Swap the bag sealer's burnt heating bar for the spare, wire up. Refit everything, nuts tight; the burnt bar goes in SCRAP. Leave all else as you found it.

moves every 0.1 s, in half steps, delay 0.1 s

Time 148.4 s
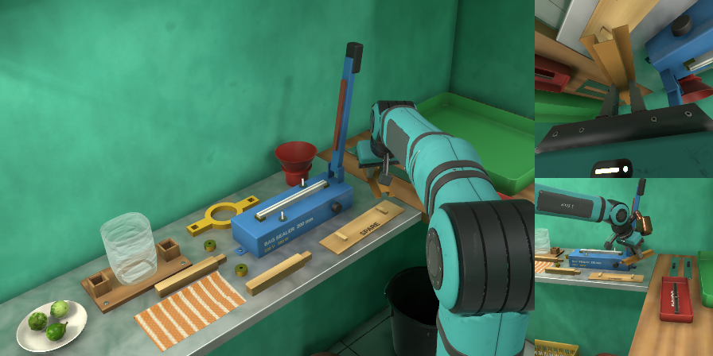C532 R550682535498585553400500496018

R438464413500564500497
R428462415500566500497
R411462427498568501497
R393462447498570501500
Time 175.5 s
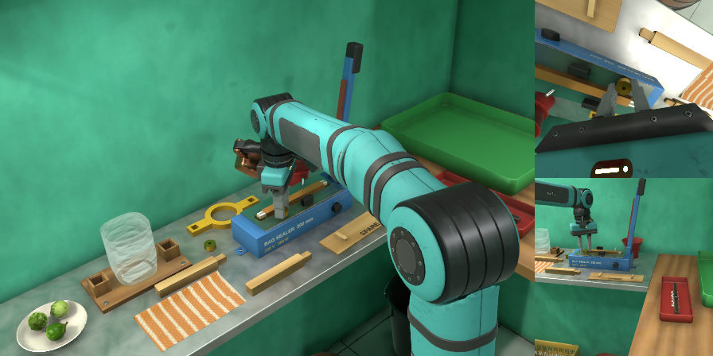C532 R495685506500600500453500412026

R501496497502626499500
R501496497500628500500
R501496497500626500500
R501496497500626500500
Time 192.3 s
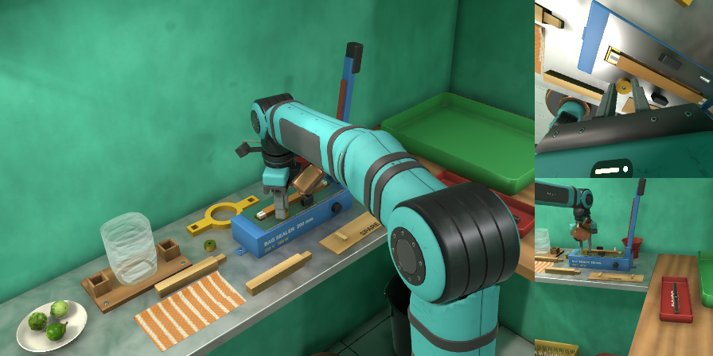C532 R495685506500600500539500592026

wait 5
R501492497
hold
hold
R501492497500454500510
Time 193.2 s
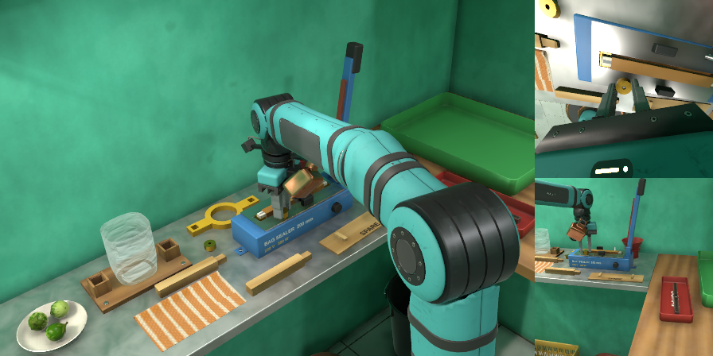C532 R495685506500600500547500588026

R501492497500408500507
R501492497500378500500
R499498498500374500500
R499498498500374500500
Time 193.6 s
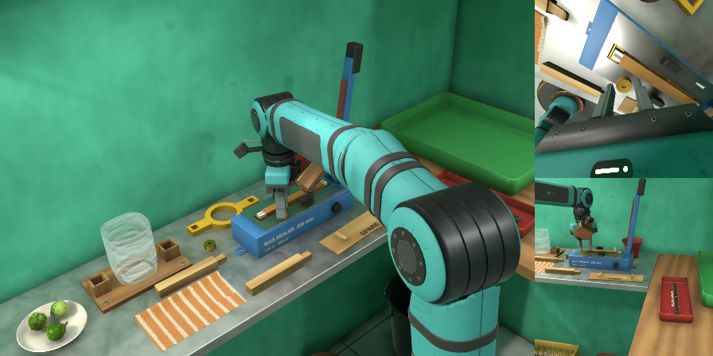C532 R495684506500600500502500600033

R499498498500374500500
R501496497502374499500
R501498497501374502500
R501498497501374502500
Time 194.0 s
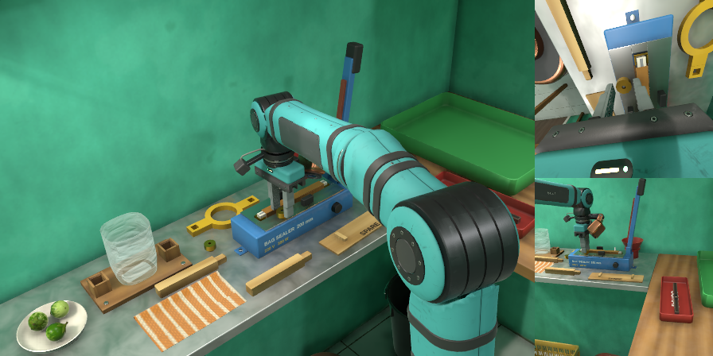C532 R495684506500600500421500562033

R501498497500374500500
R501498497502374499500
R500496496500374500500
R501496497500374500500
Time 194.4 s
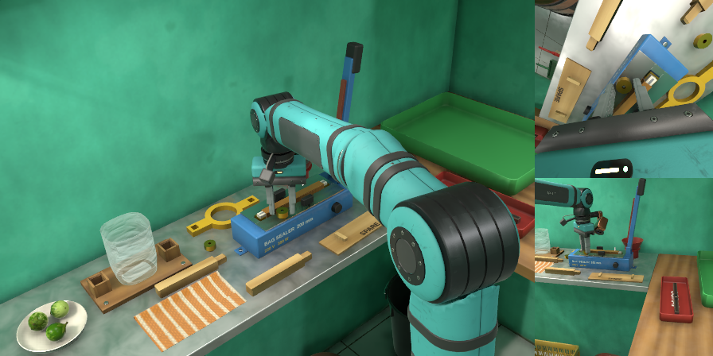C532 R495684506500600500401500485033

R501496497500374500500
R499498498501374502500
R501498497501374502500
R501498497500374500500
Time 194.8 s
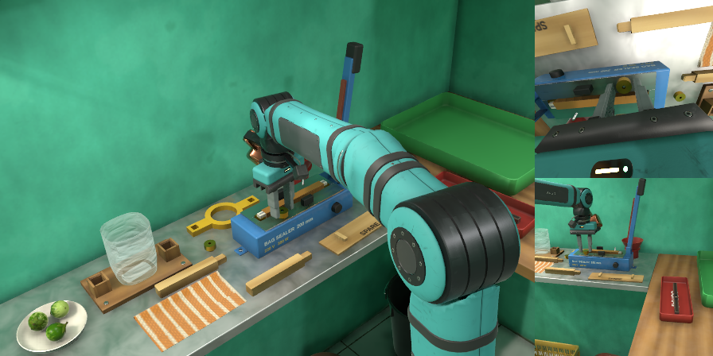C532 R495684506500600500444500417033

R501496497500374500500
R499496498500374500500
R501498497500374500500
R501498497500374500500
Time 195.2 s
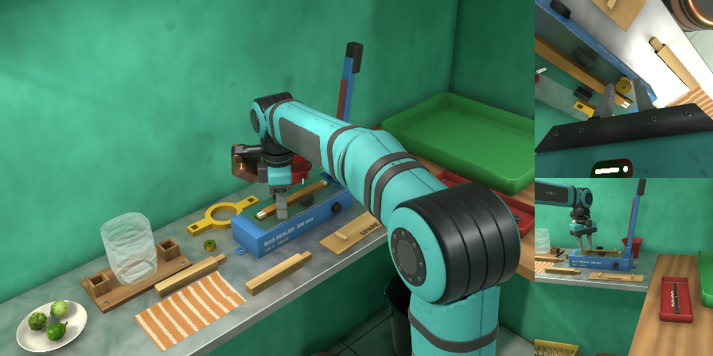C532 R495684506500600500512500401033

R501498497500374500500
R501496497500374500500
R501496497499388498500
R501496497499460498500
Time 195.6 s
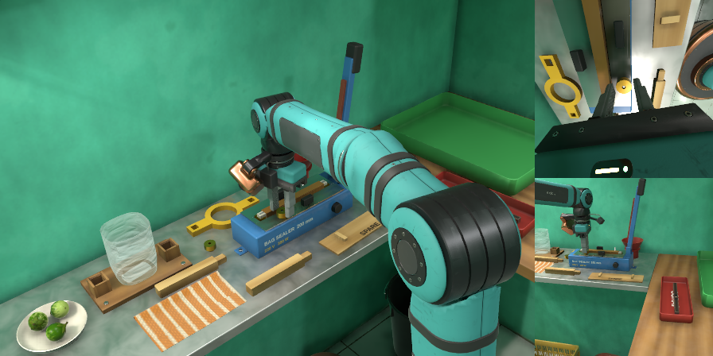C532 R495684506500600501586501450033

R499498498500542500479
R499498498500598500500
R501498497500614500500
R501498497500616500500
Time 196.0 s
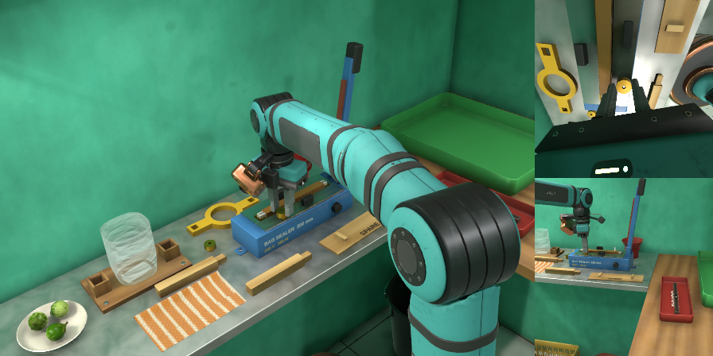C532 R495684506500600500571500430026

R501498497501616502500
R501498497501616502500
R501498497500616500500
R501498497500616500500
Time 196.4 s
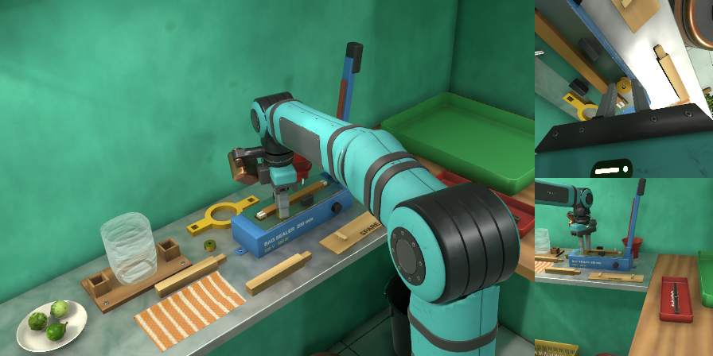C532 R495684506500600500513500401026

R501498497500616500500
R501496497500616500500
R501496497500616500500
R501496497500616500500
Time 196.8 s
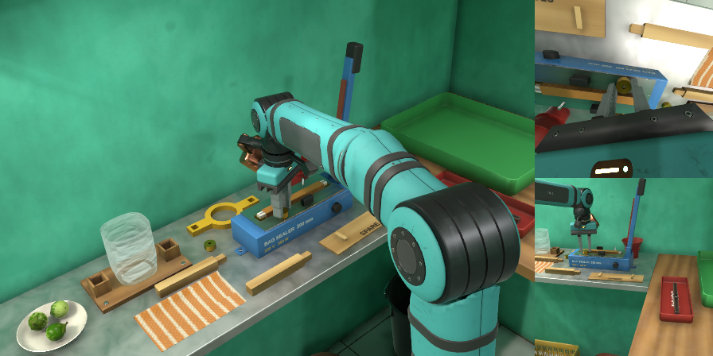C532 R495684506500600500442500419026

R501496497500614500500
R501496497500602500500
R501496497500590500500
R501496497500580500500
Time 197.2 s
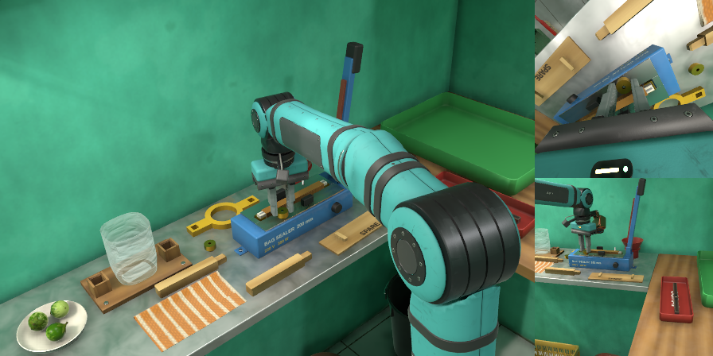C532 R495684506500600500402500478026

R501496497500578500500
R501496497500578500500
R501496497500578500500
R501496497500578500500
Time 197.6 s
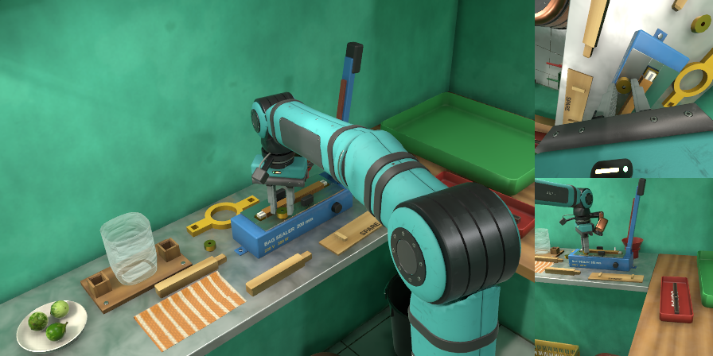C532 R495684506500600500407500536026

R501496497500578500500
R501496497500578500500
R501496497500578500500
R501496497500580500500
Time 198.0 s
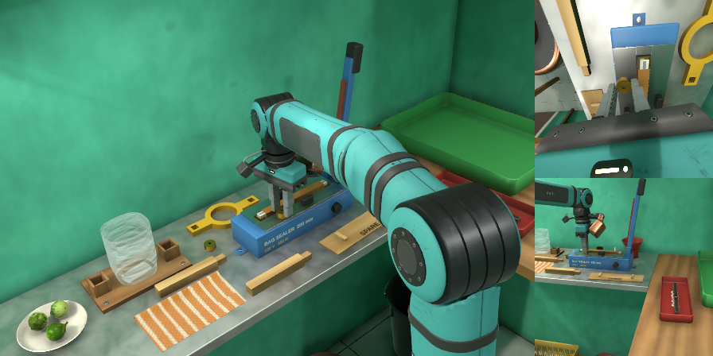C532 R495684506500600500436500576026

R501496497500576500500
R501496497500560500500
R501498497500492500500
hold
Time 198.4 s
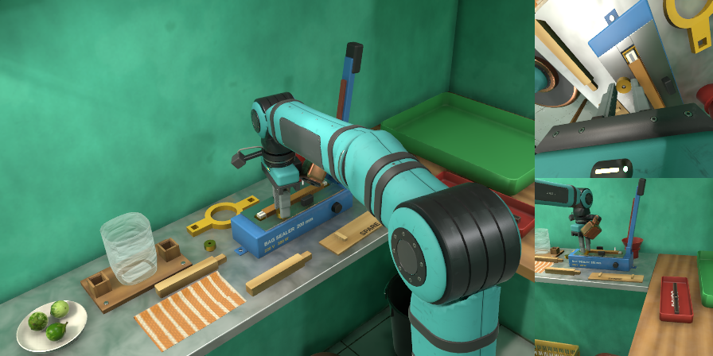C532 R495684506500600500472499596026

hold
hold
hold
R499498496500518500500
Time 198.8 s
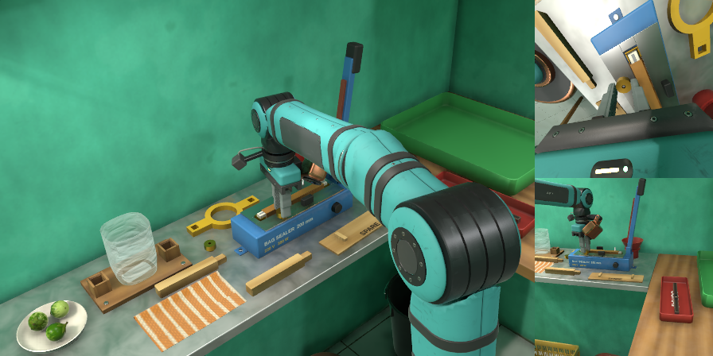C532 R495684506500600500460500592025

R499500496500538500500
R499500496500560500500
R501500497500570500500
R501500497500576500500
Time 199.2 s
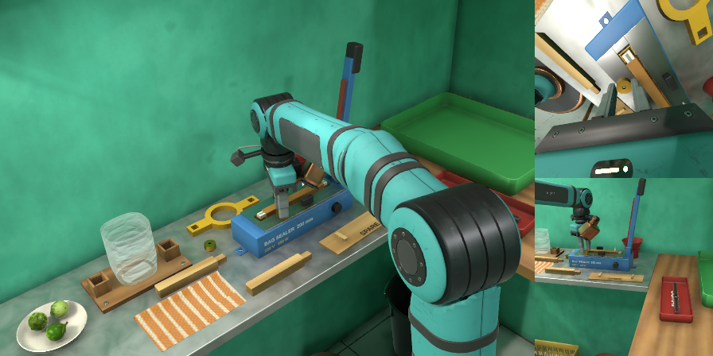C532 R495684506500600501490499599027

R501500497500576500500
R500498496500564500500
R500498496500548500500
R500498496498530501500
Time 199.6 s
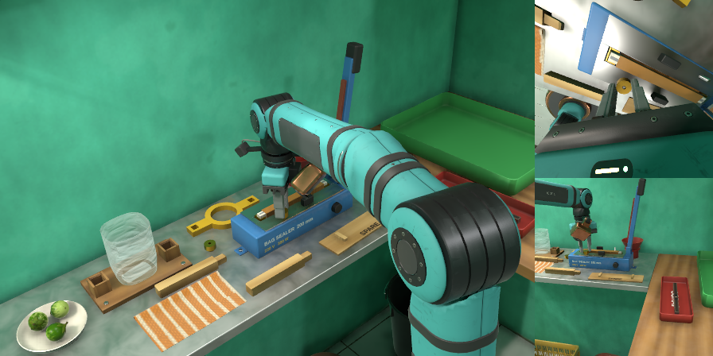C532 R495684506500600501530499595026

R500498496498518501511
hold
hold
hold
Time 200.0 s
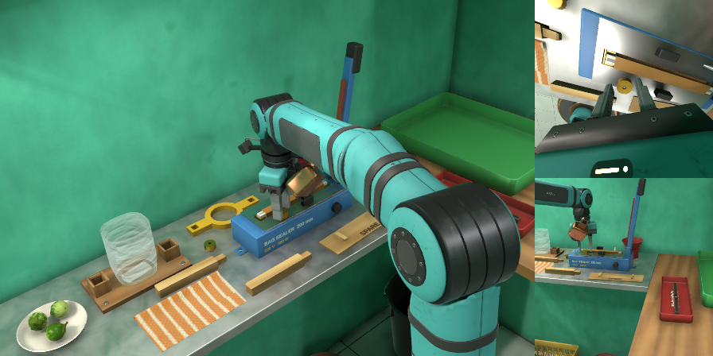C532 R495685506500600500538500593037

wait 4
R501500497
hold
hold
hold
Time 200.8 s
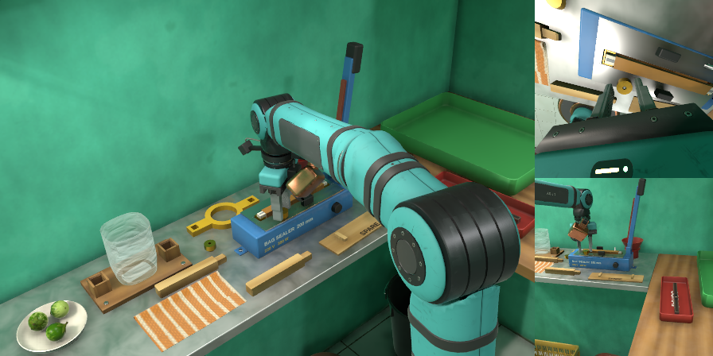C532 R495685506500600500537500593037

R501478497
R499456498500496500500
R488434496502482499500
R472428494502464499500
R454452492500442500500
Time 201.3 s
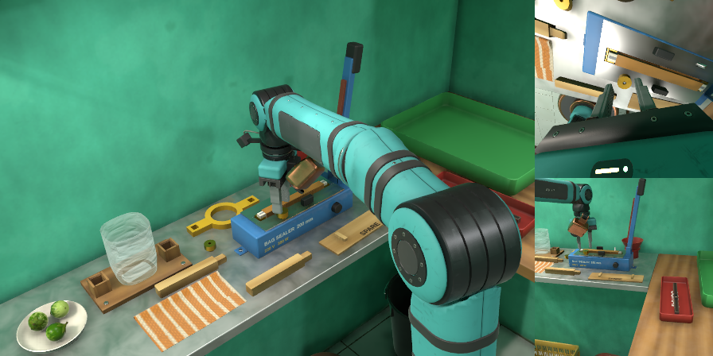C532 R494677506500600500531500595037

R442486490500428500503
R432512490500422500500
R425518484500420500503
R420520482500418500500
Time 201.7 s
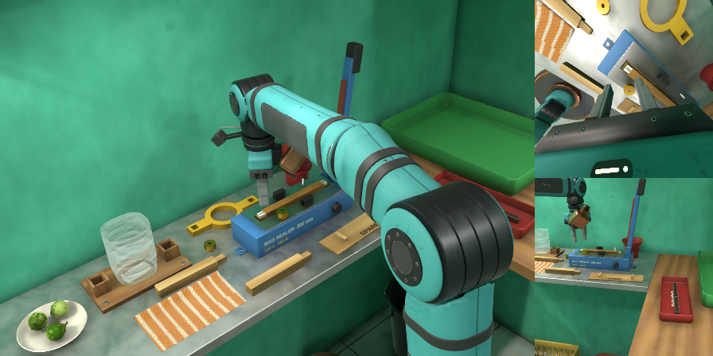C532 R483674504500600500486500599041

R417522481500418500500
R420522482500420500500
R428518485500420500500
R439516492501420502500
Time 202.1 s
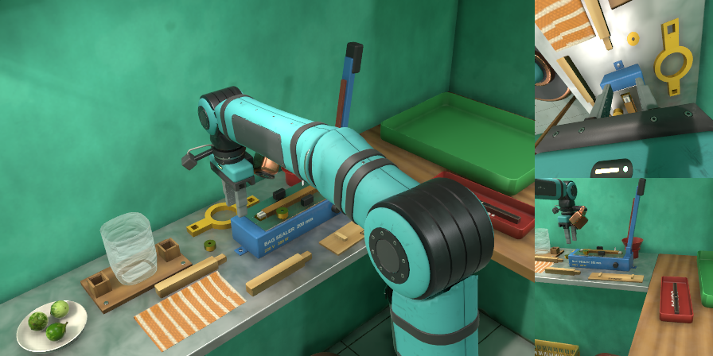C532 R469678502501600500443500582041

R447516497501420502500
R457518500501420502500
R462524502500424500500
R471540503500436500500
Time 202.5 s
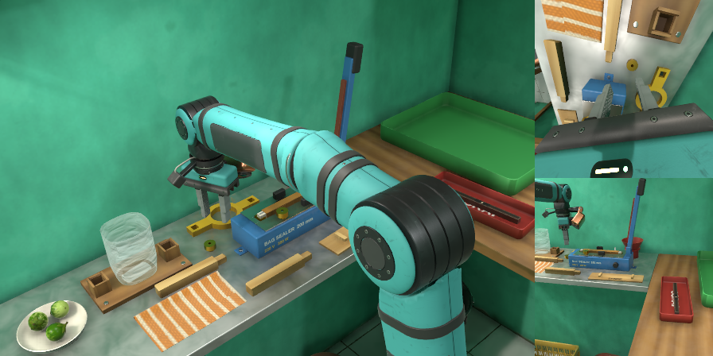C532 R458683501500600501407500536041

R477556502500452500500
R489552500501474502500
R497540497501490502500
R501520497
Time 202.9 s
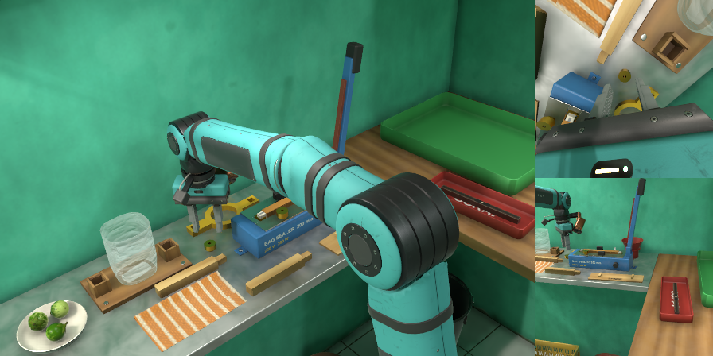C532 R454692502500600500400500509041

R499506498500500500500
R499500498
hold
hold
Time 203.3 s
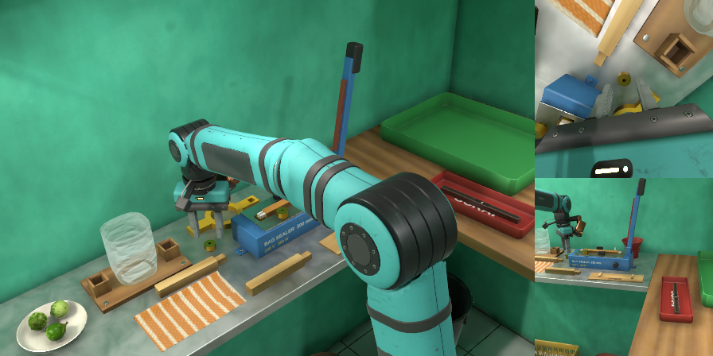C532 R454694502500600500400500509041

R501504497500500500497
R501512497
R501522497
R500526496
